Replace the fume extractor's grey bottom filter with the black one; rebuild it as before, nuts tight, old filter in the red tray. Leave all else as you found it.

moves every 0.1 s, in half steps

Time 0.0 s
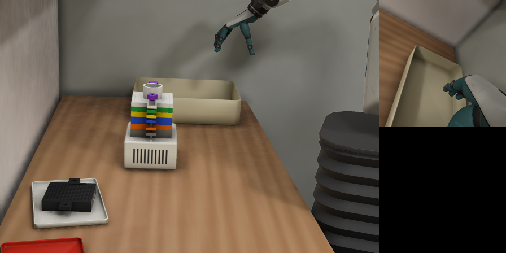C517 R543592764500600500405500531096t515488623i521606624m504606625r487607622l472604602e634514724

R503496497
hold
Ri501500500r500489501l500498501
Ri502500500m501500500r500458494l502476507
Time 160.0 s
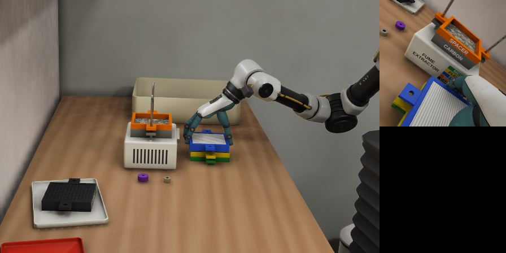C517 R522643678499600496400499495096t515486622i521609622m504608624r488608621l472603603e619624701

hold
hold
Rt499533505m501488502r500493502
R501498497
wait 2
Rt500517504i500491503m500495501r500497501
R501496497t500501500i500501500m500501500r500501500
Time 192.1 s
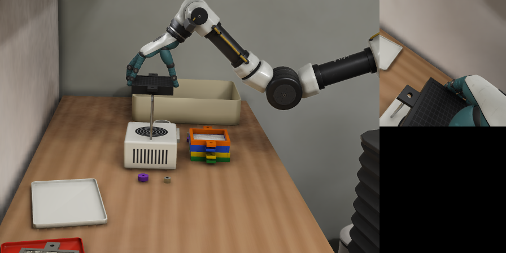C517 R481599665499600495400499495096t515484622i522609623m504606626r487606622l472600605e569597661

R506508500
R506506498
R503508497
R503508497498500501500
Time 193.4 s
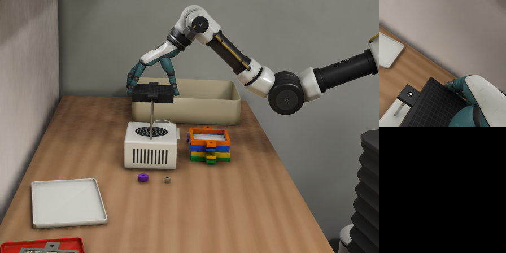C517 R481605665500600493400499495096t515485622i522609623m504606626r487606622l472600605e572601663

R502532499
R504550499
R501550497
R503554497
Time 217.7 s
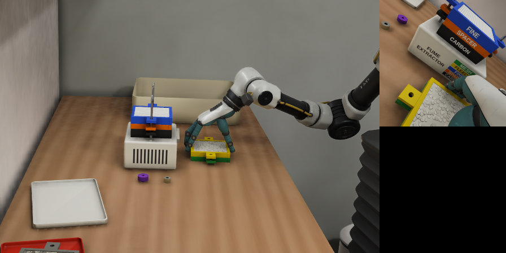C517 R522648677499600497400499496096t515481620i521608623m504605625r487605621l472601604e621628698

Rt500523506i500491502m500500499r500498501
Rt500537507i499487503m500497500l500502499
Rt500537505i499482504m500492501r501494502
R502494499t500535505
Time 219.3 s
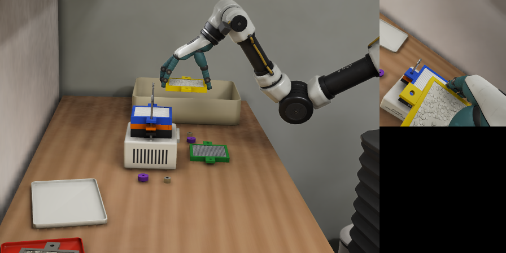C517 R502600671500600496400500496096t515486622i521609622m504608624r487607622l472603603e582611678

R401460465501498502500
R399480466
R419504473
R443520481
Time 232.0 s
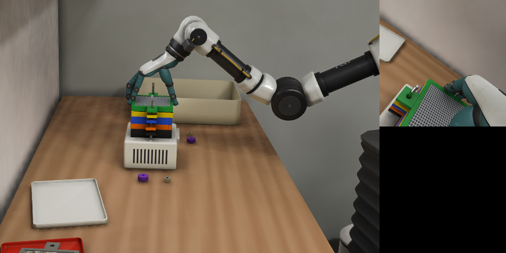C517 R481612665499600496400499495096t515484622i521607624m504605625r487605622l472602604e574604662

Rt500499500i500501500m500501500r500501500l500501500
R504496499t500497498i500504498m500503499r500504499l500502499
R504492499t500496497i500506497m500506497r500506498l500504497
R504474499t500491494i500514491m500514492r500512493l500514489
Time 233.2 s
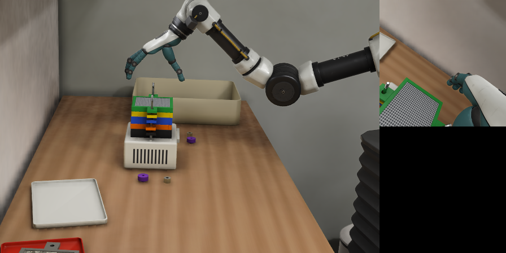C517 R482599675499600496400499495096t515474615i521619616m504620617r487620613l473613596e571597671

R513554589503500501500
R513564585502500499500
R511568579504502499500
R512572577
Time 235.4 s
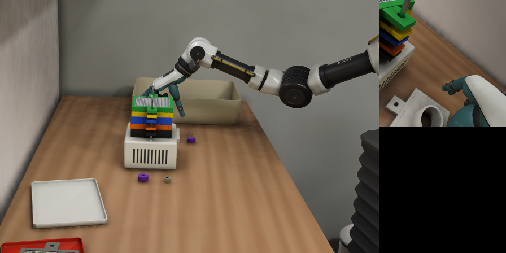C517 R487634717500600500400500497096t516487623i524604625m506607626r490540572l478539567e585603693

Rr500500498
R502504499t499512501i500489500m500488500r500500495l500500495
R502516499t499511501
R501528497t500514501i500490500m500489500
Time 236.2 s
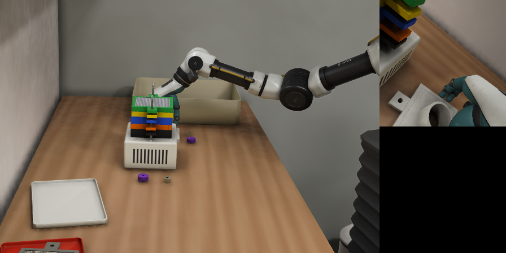C517 R487643717500600500400500497069t515506624i524590625m506591625r490540566l478539559e585605692

R504506499t500512500i500493500m500493500r500501498l501501498
Rt500502500i500499500m500498500r500501500l501500500
Rt500497500i501500500m500499500
Rt500502500i500490500m500490500r500500501l500500501
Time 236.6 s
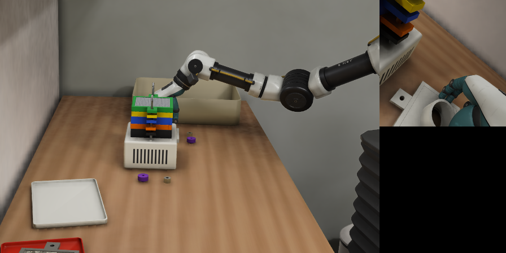C517 R487644717500600500400500497060t515511625i524586625m506587625r490541566l479539559e585606692

Rt500509500m500488500
Rt500505500i500493500m500492500
Rt500506499m500499499r500500499
Rt501513498i499496499m500497498r500500497l500500498
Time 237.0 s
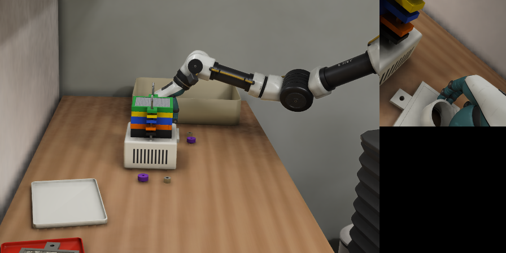C517 R487644717500600500400500497048t515515624i524578626m506578625r490541566l479539559e585605692

Rt501520497i499492499m500493498
R504484499i499490498m500491498r500500497l501500497
R504462499t501519496i499488498m500489498r500500497
R503436497t501519496l501501498
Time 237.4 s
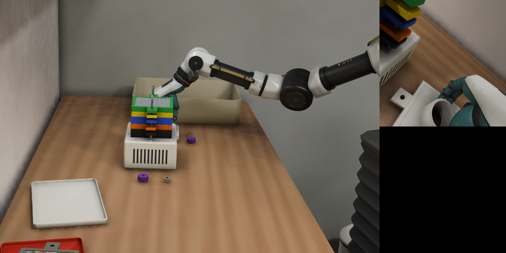C517 R487640717500600500400500497045t515517624i524577625m507577625r490540562l479539556e585605692

R502416493r500500497l500500498
R501406487t502520496l500500498
R502394482r500500497l500500498
R503388480
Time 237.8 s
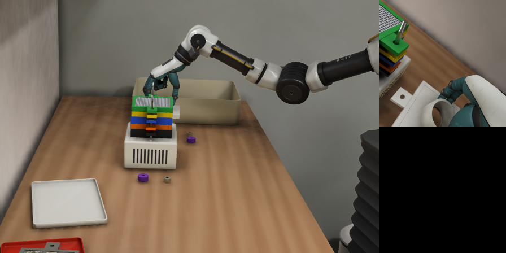C517 R486622714500600500400500497045t515517624i524577625m507577625r490540559l479540554e583601693

R503386480t501520496r500501498l500501498
R502388478
R500388478
R500392468r499501499l500501499
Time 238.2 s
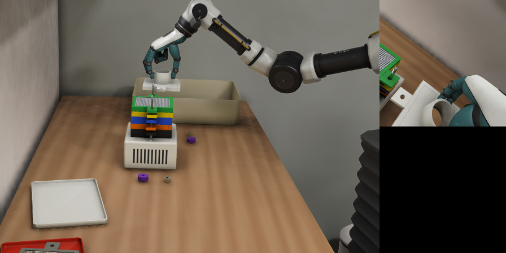C517 R486600711500600500400500497045t515517624i524577625m507577625r491541557l479541552e577592690

R498408451
R496432427
R494462406r500501499
R493484391
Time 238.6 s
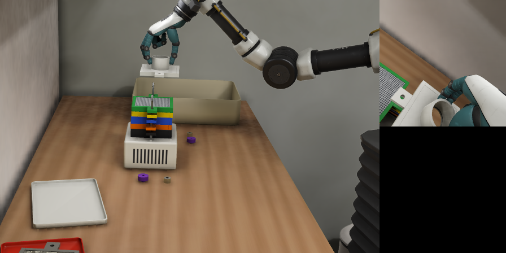C517 R485590698500600500400500497045t515517624i524577625m507577625r490542557l478541551e570587681

R492494390
R492496390
R492496390
R493500402500498500500
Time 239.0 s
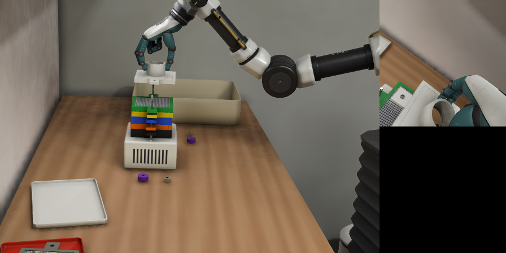C517 R483590677500600500400500497045t515517624i524577625m507577625r490543556l478541551e567590666

R495508425
R499510453
hold
R503498497
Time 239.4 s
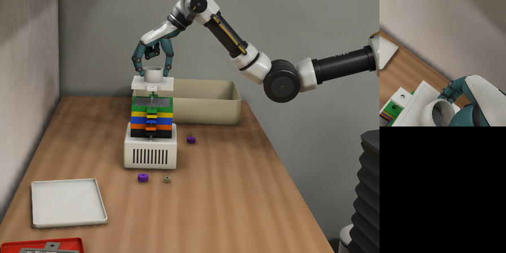C517 R482591666500600500400500496045t515517624i524577625m507577625r490543556l478541551e567592659

hold
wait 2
R503500497
R501504497503498501500
R502506499504498500500
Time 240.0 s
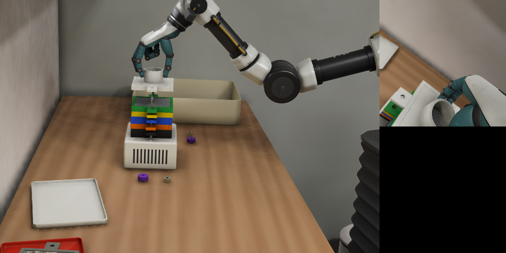C517 R481592666500600501400500495045t515517624i524577625m507577625r490543556l478541551e567592659

R502506499504498499500
R504508499
R503508497
R504508499
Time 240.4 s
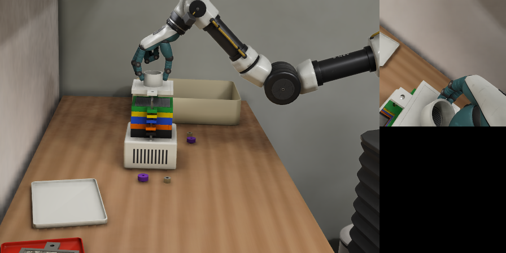C517 R481595666501600502400501495045t515517624i524577625m507577625r490543556l478541551e568593659

R504504499
R504506499
R502504499
R502502499
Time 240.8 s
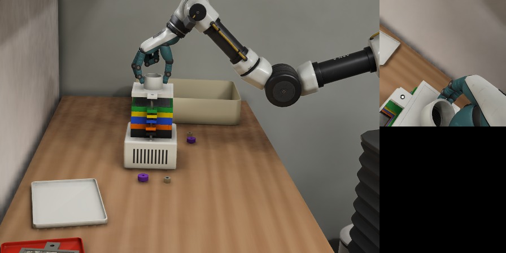C517 R481596666501600502400501495045t515517624i524577625m507577625r490543556l478541551e568595659

hold
hold
hold
R503512497
R503526497
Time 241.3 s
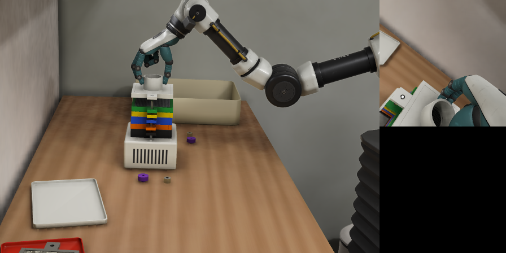C517 R481597666501600502400501495045t515517624i524577625m507577625r490543556l478541551e569595659

R504530499
R502522499t500515497i499492499m500493498
Rt500505500i500497500m500497500
Rt500499500i500501500m500501500
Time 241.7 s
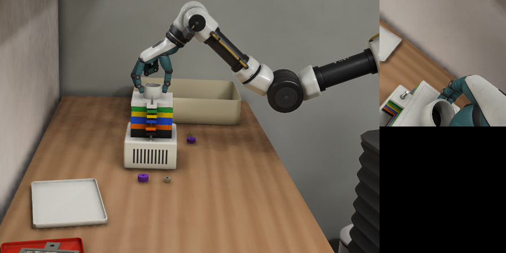C517 R481603666501600502400501495046t515516624i524577625m507577625r490543556l478541551e570599660

Rt500497500i500503500m500503500
R504490499t500496500i500505500m500505500
R503474497t500491500i500510500m500510500r500499502l500499502
R505454492500498500500t500507500i500494500m500494500r500498510l501498508
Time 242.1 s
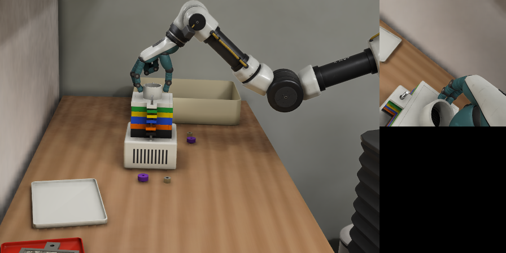C517 R481602666501600502400501495053t515513625i524581625m507581625r490542556l478541551e570598660

R512444470500494500500t500513500i500488500m500488500l501498508
R522450445500488500500t500512500i500488500m500488500r500499507
R529468418500482500500t500501500i500499500m500499500
R532490404498478501500t500506498i499497499m500497499r500500499l500500499
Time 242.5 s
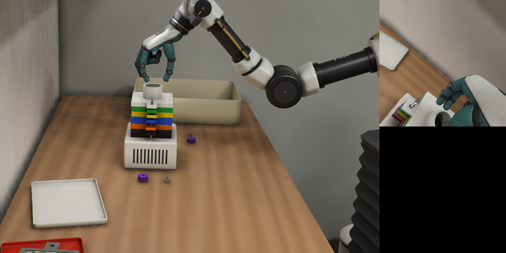C517 R484593659501600502401501489036t515522625i524573625m507572625r490540566l479539559e568595654

R533518402498476501500t500504500i500495500m500495500r499500500l500499500
R533540406498478501500t500504500i500495500m500495500r500500501l500500501
R528560416498480501500t500499500i500499500m500500501r500500501l500500501
R524570429498484501500t500507498i500497499m500497499r500500499l500501499
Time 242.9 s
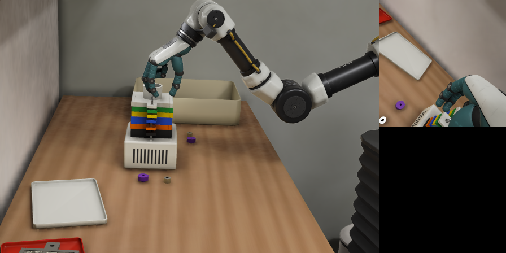C517 R490598640500600501403500474029t515525624i524569625m507569625r490540566l479539560e573603644

R521582438498486501500t500499500i500500501m499500500r500500499l501500500
R519588443498488501500t500506499i500497500m500496499r500500499l501500499
R516596453500490500500t501511498i499494499m500494498r500500497l500500497
R514600463500492500500t500499501i500500499m500500501r500500501l500500501
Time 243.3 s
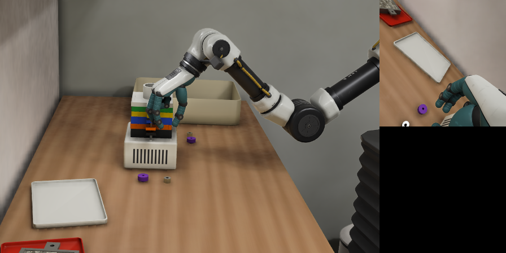C517 R493618627499600500407499464020t515531623i523566625m506566624r490540565l479539558e581614638

R509604479t500495501i500502500l500500501
R503600492r500500502
R502584499m500502500
R502562499
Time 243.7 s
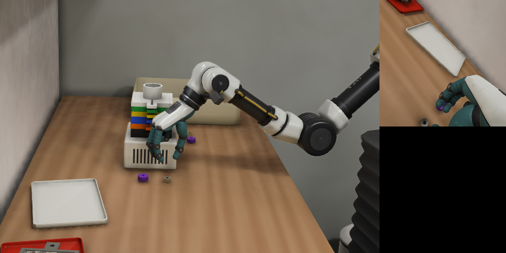C517 R494638625500600500407500463027t515526624i523568625m506568626r490540566l479539559e588622638

R502530499
hold
R502496499
hold
hold
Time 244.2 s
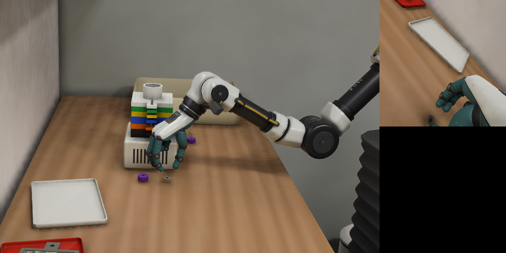C517 R494642625499600500407499463027t515526624i523568625m506568625r490540566l479539559e590623639

R502514499499498498500
R502532499
R502542499
R503538497
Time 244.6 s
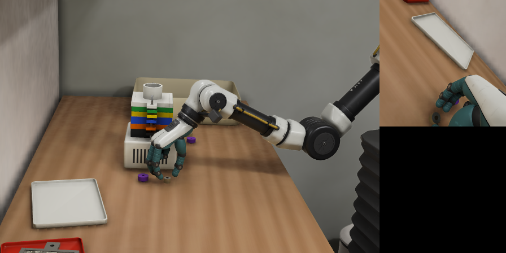C517 R494649625501600500408500462027t515526624i523568625m506568625r490540566l479539559e591624639

R503522497
hold
hold
Rt500505500i500495500m500494500
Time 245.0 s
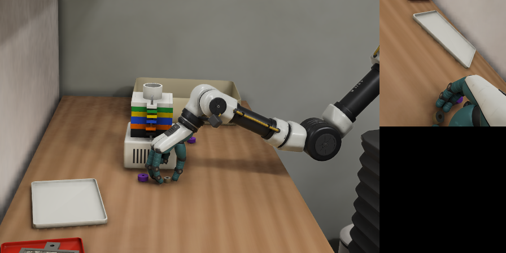C517 R494650625500600500407500462027t515526624i523568625m506568625r490540566l479539559e591625639

Rt500511500i500489500m500488500
hold
R502500499t500505499i500499500m500499499
Rt501509497i499498499m500499498r500500498l500500498
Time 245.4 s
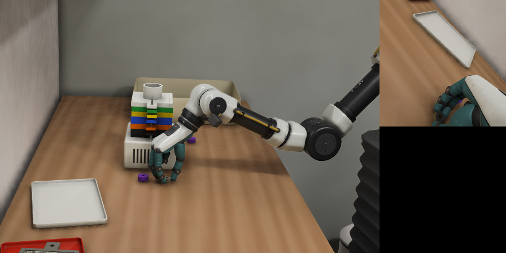C517 R494650625500600500408500462012t515532625i524559625m506559625r490540566l479539559e591625639

Rt501512496i499497498m500497498r500500497l501500497
R502496499i499495498
R504474499t501508498r500500497l501501497
R504448499m500496498r500500497
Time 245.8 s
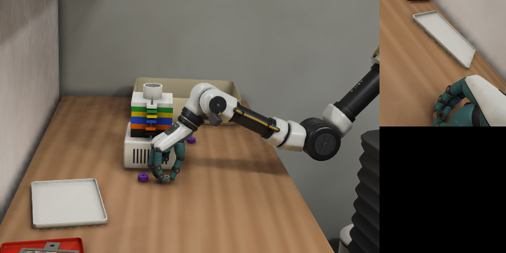C517 R494648625501600500408500462010t515535624i523560625m506559625r490540562l479540556e591625639

R502424499t500508498l500500498
R502416499r500500497l500500498
R502412499
R502412499r500501497l500501498
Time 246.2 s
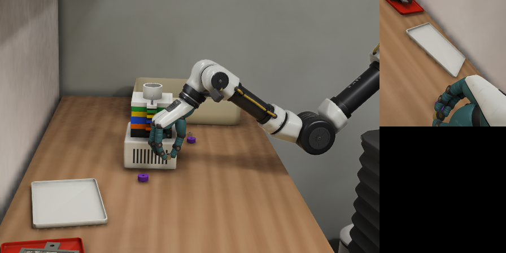C517 R494632625500600500408500462010t515535624i523560625m506559624r490540559l479540553e587620638

R500410504
R494408513500502500500
R487402528r500501498l500501498
R480398544500502500500
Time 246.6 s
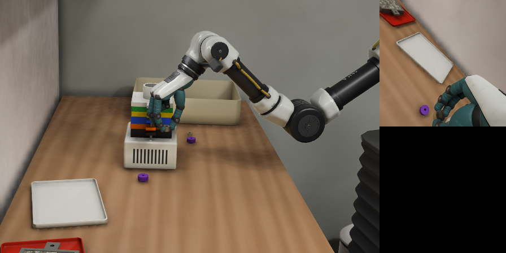C517 R492614629500600500407500463010t515535624i523560625m506559624r490541557l478541552e580613639

R473398558500504500500
R469404563500504500500r499502499
R465412571500504500500
R465426571500504500500
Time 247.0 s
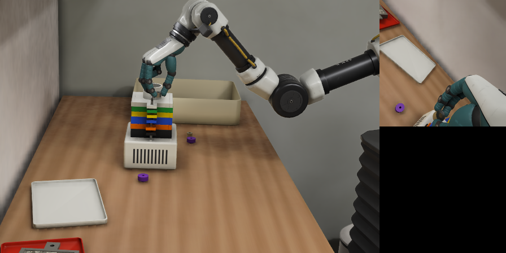C517 R485597642500600500406500465010t515535624i523560625m506559624r490543556l478542551e570599647

R475466557501504502500
R485508534
R496522512
hold
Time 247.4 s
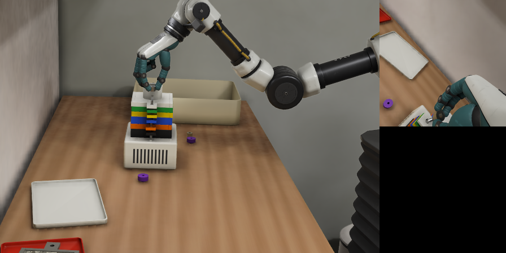C517 R482597649500600500406500467010t515535624i523560625m506559624r490543556l478542551e568594653

R502498499
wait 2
R504496499
hold
R504500499500502500500
R506504498
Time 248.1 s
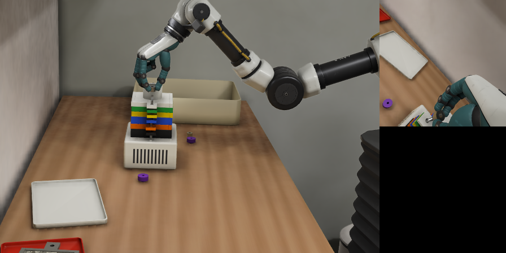C517 R482598649500600500405500467010t515535624i523560625m506559624r490543556l478542551e568595653

R506506498
R506506498
R504506499
R504506499
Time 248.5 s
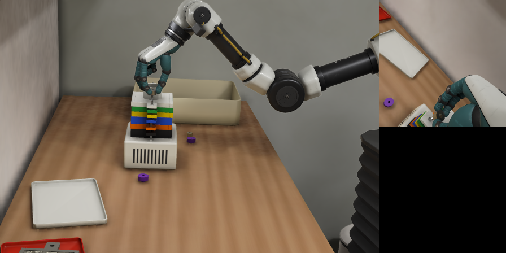C517 R482600649500600500405500467010t515535624i523560625m506559624r490543556l478542551e569597653

R502504499
R501506497
R503506497
R504506499
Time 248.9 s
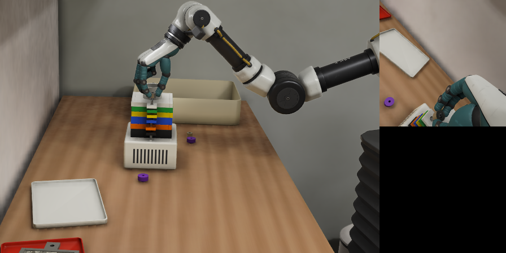C517 R482601649500600500405500467010t515535624i523560625m506559624r490543556l478542551e569598653

R504502499
hold
hold
hold
R502506499
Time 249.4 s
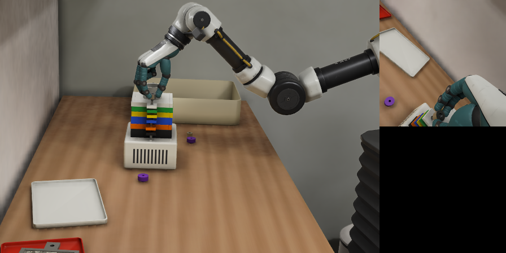C517 R482602649500600500405500467010t515535624i523560625m506559624r490543556l478542551e570598653

R504514499
R504518499
R504514499t499506498i500497499
Rt500502500i500499500m500499500
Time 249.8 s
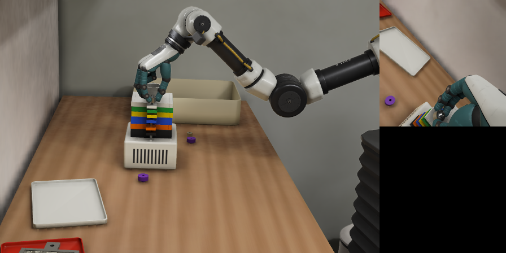C517 R482605649499600500405499467010t515535624i523560625m506559624r490543556l478542551e571600654

Rt500499500i500501500m500501500
Rt501496500i500503500m500503500
R504490499t500495500i500505500m500505500
R502472499t500493500i500508500m500508500r500498504l500499504
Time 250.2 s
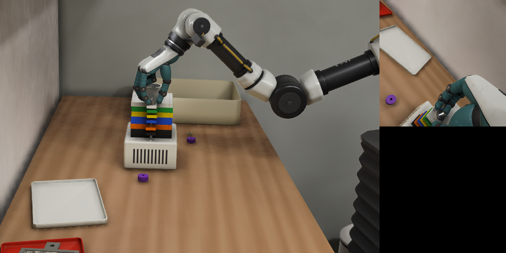C517 R482605649500600500405500467018t515530624i524564625m507563624r490543556l478542551e571601654

R502450499r500499504l500499503
R506436510500504500500i500503500r500498507l501498506
R515436528500508500500i500500501m500501501l500500503
R525452561500516500500r500500504l500500503
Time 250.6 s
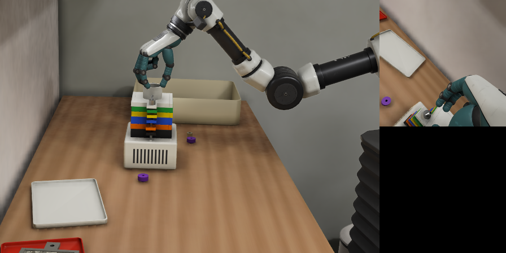C517 R484594653500600500404500471027t515526624i524569625m507569625r490541563l478540556e568595654

R535474585500522500500r500500502l500500502
R541488602500526500500r500500502
R544492603500528500500
R543506601500528500500r500500502l501500501
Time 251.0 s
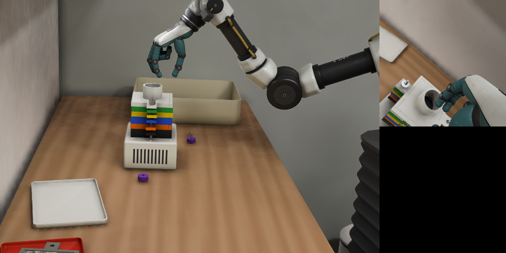C517 R491593673499600500401499489027t515526624i524568626m507568625r490541565l478540558e571598668

R541522596500526500500
R535546585500522500500
R532564578502520499500l500499501
R529578570501518497500
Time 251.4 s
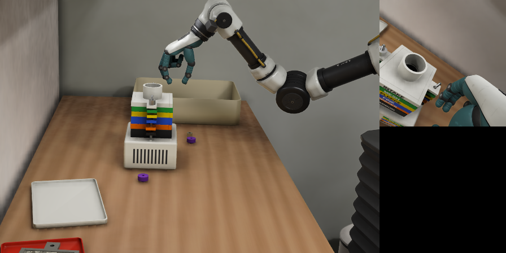C517 R498603690500600500400500504027t515526624i524568626m507568625r490541566l478539559e581605685

R529580566500518500500
R529582564500518500500
R529582564500518500500
R527582565500516500500
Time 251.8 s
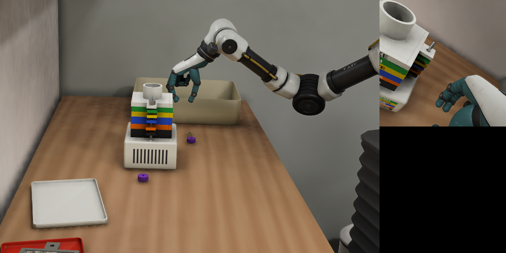C517 R503620703500600500401500516027t515526624i524568626m507568625r490541566l478539560e596610700

R527582565500516500500
R527582565500518500500
R526580563500518500500
R524566551500514500500
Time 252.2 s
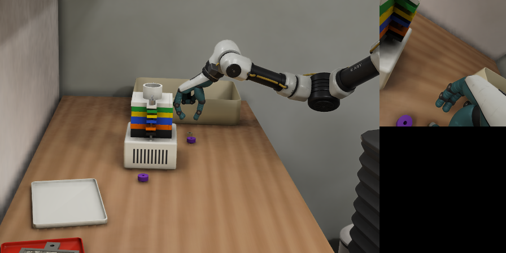C517 R508637716501600500404501528027t515526624i524568626m507568625r490541566l478539560e608610710

R519546538500510500500
R510524520
hold
R502498499
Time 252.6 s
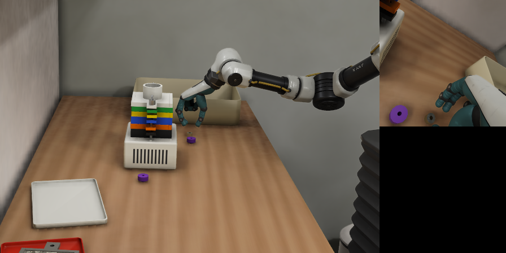C517 R510642720500600499405501531027t515526624i524568626m507568625r490541566l478539560e612610712

hold
R504496499
R501506497
R497522499503500501500
R495536498
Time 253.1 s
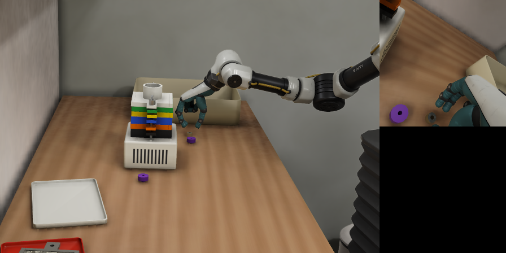C517 R509644720500600500405500531027t515526624i524568626m507568625r490541566l478539560e612612711

R497538499
R501530497
hold
hold
